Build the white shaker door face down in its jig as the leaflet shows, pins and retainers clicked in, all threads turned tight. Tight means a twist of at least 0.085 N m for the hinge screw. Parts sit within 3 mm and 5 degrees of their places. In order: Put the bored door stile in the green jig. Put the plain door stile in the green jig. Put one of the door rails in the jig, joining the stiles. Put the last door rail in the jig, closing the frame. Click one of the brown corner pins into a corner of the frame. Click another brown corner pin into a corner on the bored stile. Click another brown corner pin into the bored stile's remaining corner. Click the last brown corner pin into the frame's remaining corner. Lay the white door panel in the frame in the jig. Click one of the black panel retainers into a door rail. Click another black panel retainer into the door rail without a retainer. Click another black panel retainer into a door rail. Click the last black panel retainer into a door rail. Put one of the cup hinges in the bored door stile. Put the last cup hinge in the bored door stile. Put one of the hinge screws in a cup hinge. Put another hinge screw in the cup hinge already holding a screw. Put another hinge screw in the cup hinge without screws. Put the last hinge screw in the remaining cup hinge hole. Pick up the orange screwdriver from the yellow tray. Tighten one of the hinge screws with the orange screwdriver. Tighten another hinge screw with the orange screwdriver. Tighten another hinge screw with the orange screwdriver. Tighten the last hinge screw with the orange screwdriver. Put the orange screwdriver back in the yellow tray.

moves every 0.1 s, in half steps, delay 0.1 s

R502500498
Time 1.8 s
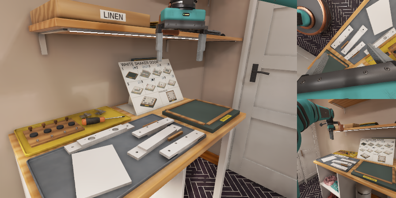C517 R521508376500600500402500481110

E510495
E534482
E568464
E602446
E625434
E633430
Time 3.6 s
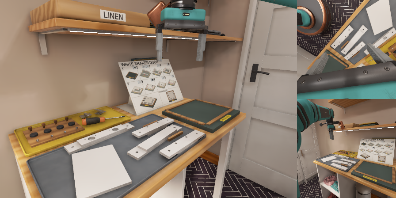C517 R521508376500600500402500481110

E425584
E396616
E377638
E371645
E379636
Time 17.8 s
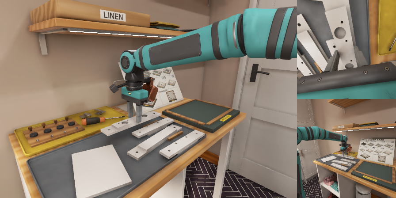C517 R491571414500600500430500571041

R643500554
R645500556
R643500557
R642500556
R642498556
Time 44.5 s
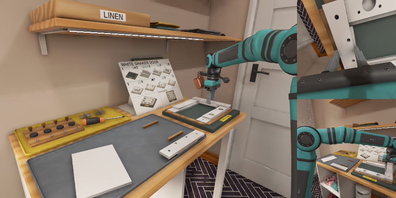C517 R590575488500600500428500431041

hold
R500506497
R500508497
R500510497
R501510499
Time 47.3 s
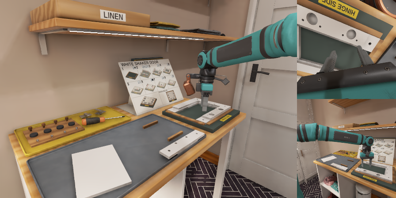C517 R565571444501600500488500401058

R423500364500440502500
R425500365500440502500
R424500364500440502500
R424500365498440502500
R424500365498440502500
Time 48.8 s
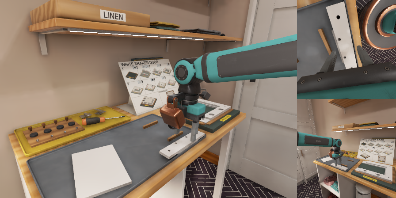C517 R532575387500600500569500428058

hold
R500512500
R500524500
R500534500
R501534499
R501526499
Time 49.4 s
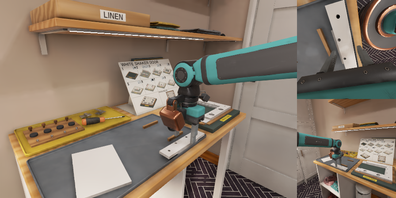C517 R532579387500600500569500428058

hold
hold
hold
R500500497500500500460
R500500497500500500460
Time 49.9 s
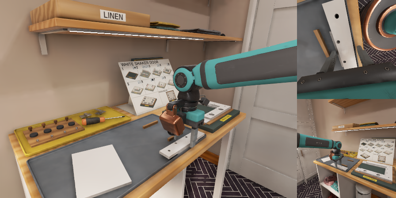C517 R532581387500600500569500428058

R500500497500500500460
R500500500500500500490
R500500500500500500490
R500500500500500500490
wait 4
R501490499
R501478501500502500500
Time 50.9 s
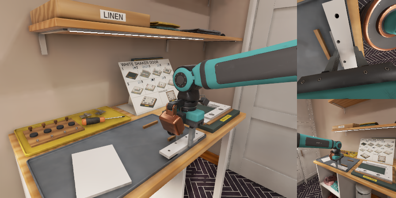C517 R532581387500600500569500428041

R506460517500516500500
R511450538500532500500
R518446569500552500500
R523448590500566500500
R525460601500576500500
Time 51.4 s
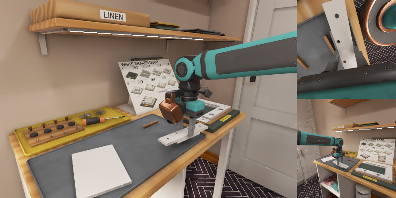C517 R534572395500600500552500414041

R528472601500584500500
R529484604501588498500
R529490607503590499500
R532494613502588498500
R531498615502588498500
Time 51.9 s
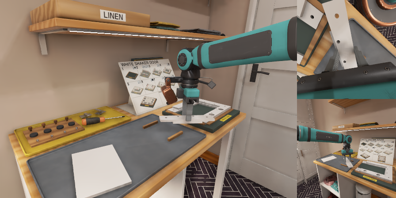C517 R539568416500600500496500400041

R530502611502588500500
R529504605502588500500
R527506596502586499500
R525508589500578500500
R521514582500558500500
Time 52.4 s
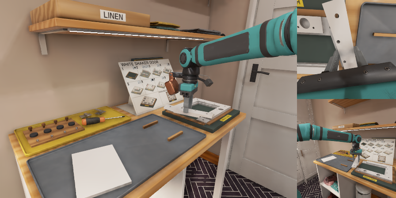C517 R545568436500600500441500419041

R521522574500538500500
R515518551
R509512527501508499500
hold
hold
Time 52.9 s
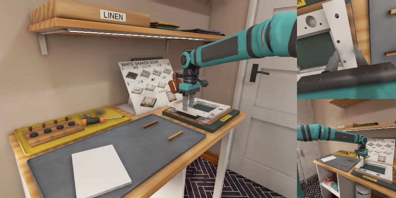C517 R548571446500600500429500430041

hold
R500508497499500499500
R500514497497500497500
R500520497496500496500
R500520500496500496500
R499514501
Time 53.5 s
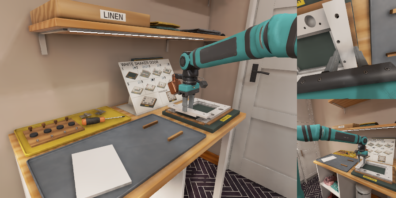C517 R547573446502600498429500430041

R497510503
hold
R500504500503500503500
R501502499504500504500
R503504497506500506500
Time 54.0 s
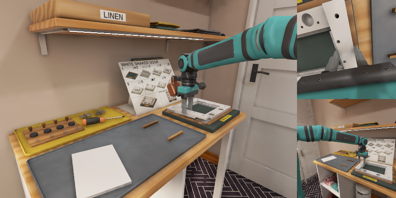C517 R547575447502600498429500430041

hold
R504502499
R503502500
R503502500
R501506499
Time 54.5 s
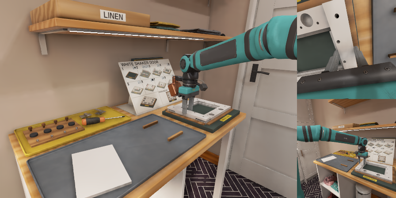C517 R547575447500600500429500430041

R500508497
R500510497
R500510497
hold
hold
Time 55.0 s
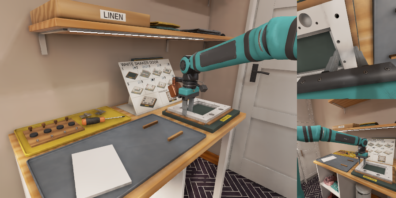C517 R547577447500600500429500430041

hold
R500502497500500500512
hold
hold
hold
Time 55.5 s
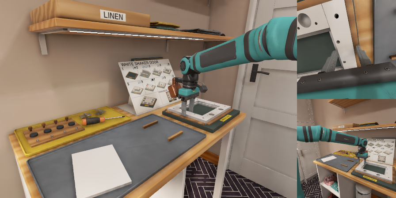C517 R547577446500600500429500430053

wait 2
R501488499
R497478500
R477470497500502500500
R449470495500506500500
R412478490500522500500
R381484488500540500477
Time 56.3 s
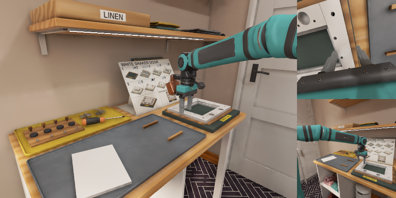C517 R541573446500600500427500432053

R359492484500550500500
R348496483500554500500
R346498482500552500500
R347500482502550501500
R346500484501550503500
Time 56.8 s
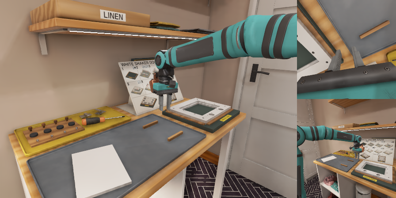C517 R513571443501600500408501461030

R346500484501550503500
R347502484499550502500
R347502484499550502500
R346500483500548502500
R347500483500548500500
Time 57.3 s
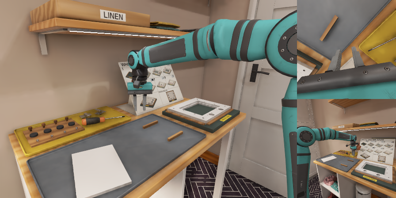C517 R483571441500600500400500493030

R347500483500548500500
R348502483500550500500
R347502483500550502500
R347500483500550502500
R348500483500548502500
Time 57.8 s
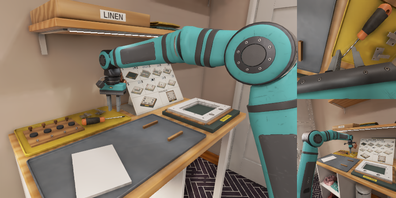C517 R453571438501600500403501526030

R347500485501548502500
R349502484501550502500
R348502483501552502500
R349504483500554500500
R354508484500554500500
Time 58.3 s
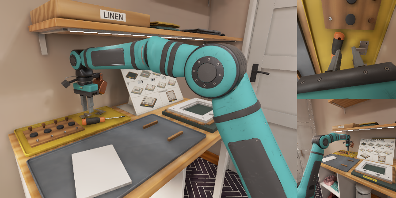C517 R423572435501600500418500557030

R374514487498542501500
R402520489
R439516493
R470510495501504501500
hold
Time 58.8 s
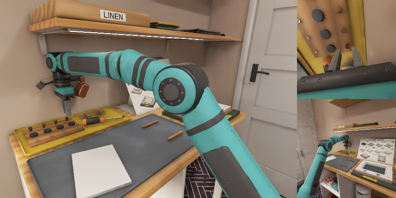C517 R405574433501600500430501571030

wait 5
R504498499
hold
hold
R503510500
R501522499
R501530499
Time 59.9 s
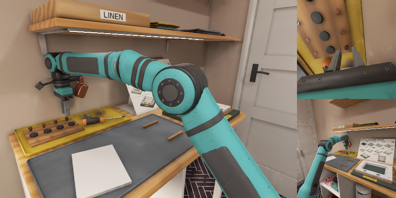C517 R405575433500600500430500571030

R501532499
R501522499
hold
hold
hold
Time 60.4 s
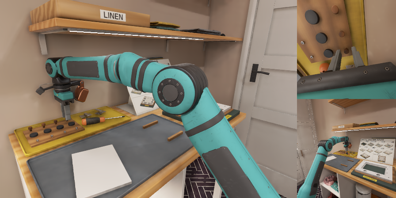C517 R404580433500600500430500571030

R503500500500500500470
hold
hold
hold
hold
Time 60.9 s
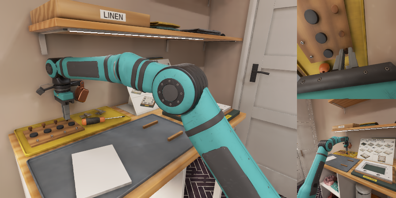C517 R404580433500600500430500571011

hold
R501488499
R504476499
R521458501
R544448507
R579442516
R612444523
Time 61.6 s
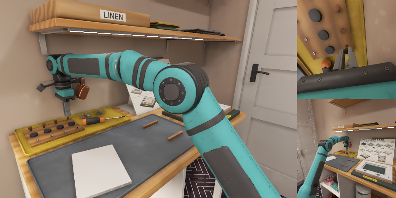C517 R408574434500600500430500571011

R637456529
R647468530
R653484533
R653492533
R656496533
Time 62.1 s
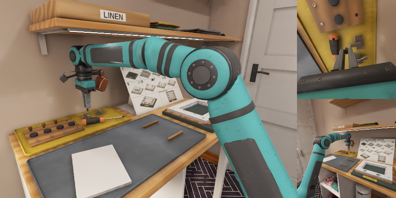C517 R433567440500600500430500571011

R656498533
R656498533
R654498531
R654498531
R654500531
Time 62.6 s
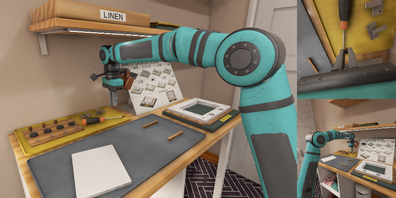C517 R463567447500600500430500571011

R656500533
R656500533
R656498533
R656500533
R654500531
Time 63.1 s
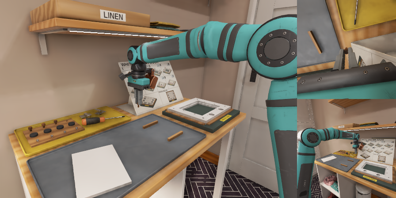C517 R493567453500600500430500571011

R654500531
R654502531
R650504530
R630510527
R602514522
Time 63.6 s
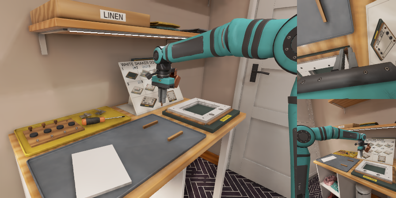C517 R522567460500600500430500571011

R565512514
R534508505
hold
hold
hold
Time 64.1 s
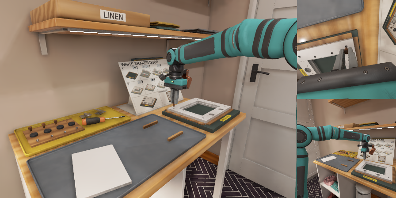C517 R533569462500600500430500571011

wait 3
R499500499
hold
hold
R500506497
R500512497
R500518497
R500518497
R499518499
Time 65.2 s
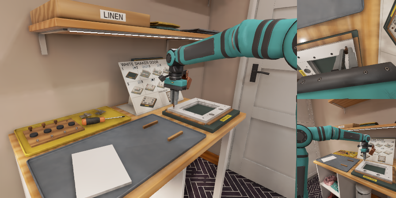C517 R533571462500600500430500571011

R499516499
R500518500
R500522500
R501518499
hold
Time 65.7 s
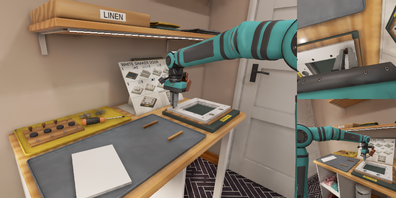C517 R533574462500600500430500571011

hold
hold
R501506499
R500502500500500500510
R500502500500500500509
hold
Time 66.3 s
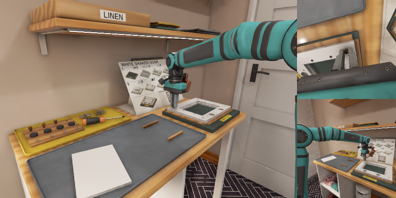C517 R532574462500600500430500571020

hold
R500496497
R500484497
R500472497
R500474497
hold
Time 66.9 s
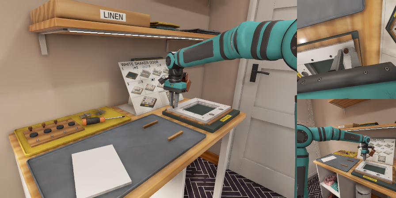C517 R532572462500600500430500571020

hold
hold
R501500499500500500480
hold
hold
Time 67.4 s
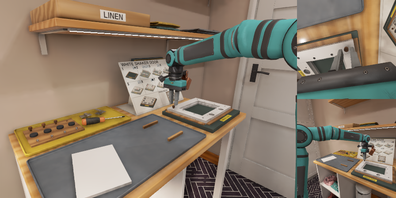C517 R532571462500600500430500571007

hold
R500502497
R500510497
R500518497
R501526499
R501530499
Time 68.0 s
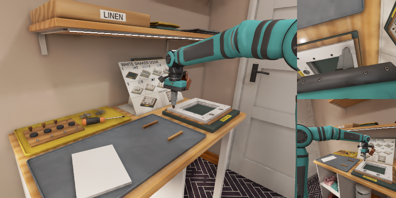C517 R532572462500600500430500571000

R501534499
R500540497
R500536497
hold
hold
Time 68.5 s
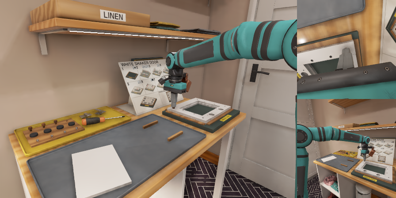C517 R532574462500600501430499571000

hold
R500512497
R496492496
R473480490
R445470482
R408470471
R382480466500500500530
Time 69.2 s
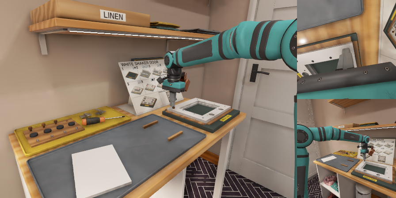C517 R528571461500600500430500571000

R364490462
R357498460
R354498457
R354500457
R354500457
